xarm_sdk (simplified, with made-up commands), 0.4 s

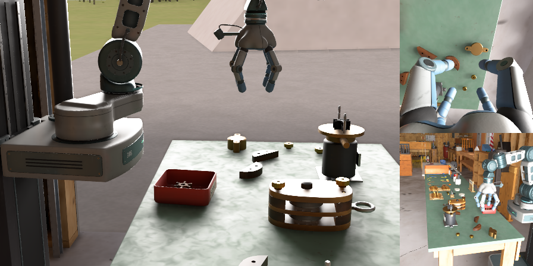R 451 251 194, 1 0 -100, 58 81 0, 80, tips 0 -49 158, 50 0 158, 0 49 158, -49 0 158. Base. Camera 549 -1211 449, -16 95 -26, 99 17 0
arm.set_servo_cartesian([450.5, 251.3, 194.5, 179.9, 0.4, 144.3])
arm.set_gripper_position(421)
arm.move_thumb(0.0, -49.2, 157.6)
arm.move_index(49.7, 0.0, 157.8)
arm.move_middle(0.0, 49.3, 157.5)
arm.move_ring(-48.9, 0.0, 157.9)
base.move(0.0, 0.0, 0.0)

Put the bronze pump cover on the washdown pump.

arm.set_servo_cartesian([401.9, 286.5, 118.6, 180.1, 0.0, 140.6])
arm.set_gripper_position(423)
arm.move_thumb(0.0, -49.1, 157.6)
arm.move_index(49.8, 0.0, 157.8)
arm.move_middle(0.0, 49.4, 157.4)
arm.move_ring(-48.5, 0.0, 157.7)
base.move(0.1, 0.0, 0.0)
